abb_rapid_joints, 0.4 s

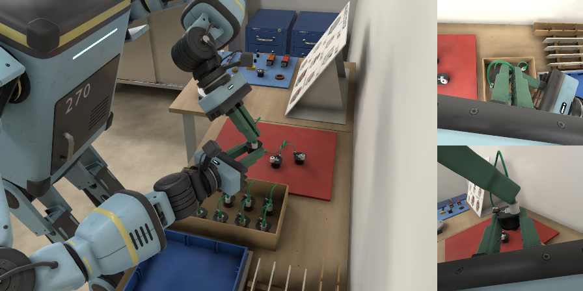R joints 70 45 -74 113 123 5 114, 504 -22 175, 50 87 -2, 87 -50 0, 25. L joints 129 14 -106 113 58 -71 95, 505 -30 222, 63 -17 -76, -25 -97 1, 6. Torso joints 441. Base. Camera 644 -654 667, -26 76 -60, 95 30 -4
T_ROB_R: MoveAbsJ [70.2,45.2,-74.3,113.2,123.4,5.2,114.0], vmax, fine, tool0;
T_ROB_R: g_MoveTo 25.3;
T_ROB_L: MoveAbsJ [128.9,13.7,-105.6,112.9,57.7,-71.3,94.6], vmax, fine, tool0;
T_ROB_L: g_MoveTo 5.9;
Set_torso [441.4];
Set_base [0.0,0.0,0.0];

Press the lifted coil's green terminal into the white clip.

T_ROB_R: MoveAbsJ [70.0,45.2,-73.5,113.6,122.9,5.2,113.8], vmax, fine, tool0;
T_ROB_R: g_MoveTo 1.0;
T_ROB_L: MoveAbsJ [129.9,14.0,-104.1,112.0,61.5,-71.9,92.0], vmax, fine, tool0;
T_ROB_L: g_MoveTo 0.4;
